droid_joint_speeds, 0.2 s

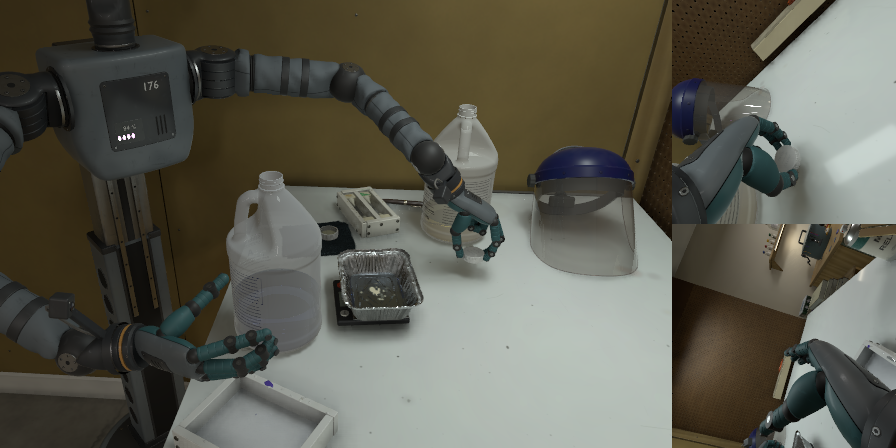R joints 62 46 -95 75 -118 -40 -58, 572 -92 209, 15 93 34, 98 -11 -15, 96, tips 15 -13 123, 21 106 124, 4 106 125, -13 107 122, -28 104 102. L joints 82 59 -104 68 55 -52 73, 539 462 56, -1 2 -100, -71 -71 -1, 35, tips 15 -22 124, 24 -72 125, 6 -73 125, -10 -41 57, -21 -41 51. Torso joints 788. Camera 1076 -379 643, -66 58 -48, 66 75 1

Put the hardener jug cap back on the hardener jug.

[0.00, -0.01, 0.00, -0.02, 0.00, -0.01, 0.01, 0.00, 0.000, 0.000, 0.000, 0.000, 0.000, 0.000, 0.000, 0.000, 0.000, 0.000, 0.000, 0.000, 0.000, 0.000, 0.000, 0.47, 0.06, 0.12, -0.06, 0.43, -0.63, -0.31, 0.79, 0.003, -0.020, -0.010, 0.000, 0.010, -0.005, -0.001, 0.008, -0.005, -0.002, -0.004, -0.005, 0.000, 0.000, 0.000, 0.003]
